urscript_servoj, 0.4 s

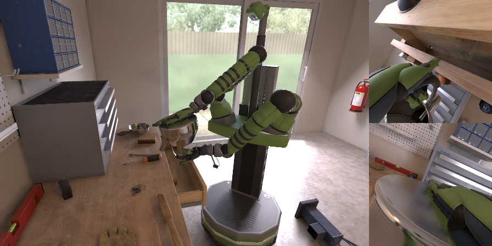R joints -79 64 -81 132 -25 2 97, 574 -228 147, 29 -9 -95, 61 -75 26, 31, tips 61 122 85, 27 162 112, 4 174 119. L joints -4 71 17 112 131 58 41, 603 -199 67, 81 -53 26, 41 82 39, 0, tips 79 -110 90, 22 -37 67, 5 -39 62. Torso joints 510. Camera 1409 325 584, -80 -49 -35, -53 85 1
servoj([-1.3831, 1.1241, -1.4206, 2.2982, -0.4413, 0.0268, 1.6898]) # right
rq_move(188) # right
set_thumb([0.061, 0.122, 0.085]) # right
set_index([0.027, 0.162, 0.112]) # right
set_middle([0.004, 0.174, 0.119]) # right
servoj([-0.0732, 1.2378, 0.3044, 1.9483, 2.2887, 1.0139, 0.7142]) # left
rq_move(255) # left
set_thumb([0.079, -0.110, 0.090]) # left
set_index([0.022, -0.037, 0.067]) # left
set_middle([0.005, -0.039, 0.062]) # left
set_torso([0.510])

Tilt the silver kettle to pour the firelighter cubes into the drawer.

servoj([-1.4177, 1.2293, -1.4042, 2.2950, -0.3825, 0.0384, 1.7170]) # right
set_thumb([0.062, 0.122, 0.085]) # right
servoj([-0.0667, 1.1811, 0.3207, 1.9943, 2.3359, 0.9728, 0.7304]) # left
set_thumb([0.073, -0.112, 0.091]) # left
set_index([0.022, -0.039, 0.062]) # left
set_middle([0.005, -0.042, 0.057]) # left
